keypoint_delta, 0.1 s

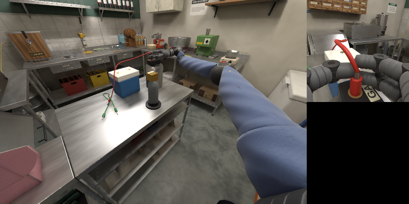R -35 208 930, -97 8 -23, -24 -1 97, 0, tips 0 -13 155, 15 4 156, -15 11 161. Base. Camera 1344, 0 60 80, 100 0 0

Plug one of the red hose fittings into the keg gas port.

R503514502500497499500497499t500514491i500490495m500483490 B500500500
